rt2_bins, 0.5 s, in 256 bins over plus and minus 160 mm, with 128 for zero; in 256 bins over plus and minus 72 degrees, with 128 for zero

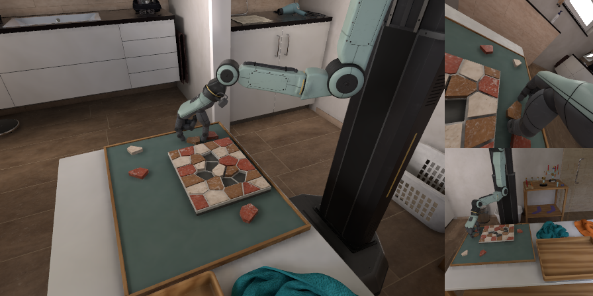R 513 -215 31, 0 0 -100, 91 -41 0, 33, tips 20 20 149, 20 93 150, 8 52 90, -14 49 80. Base. Camera 713 590 554, -30 -77 -57, -93 37 -1

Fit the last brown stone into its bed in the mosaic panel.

0 128 128 128 128 128 128 200 128 133 128 128 122 128 128 128 128 128 128 128 128 128 128
